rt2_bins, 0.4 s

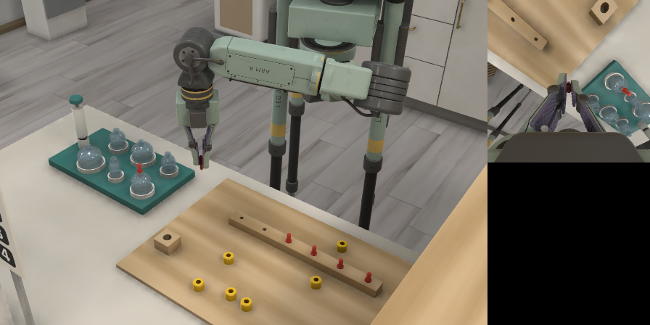R 582 -199 139, 0 1 -100, 34 -94 -1, 7. Camera 1576 190 883, -78 -23 -58, -28 96 0

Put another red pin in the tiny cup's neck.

0 119 54 131 128 128 128 245
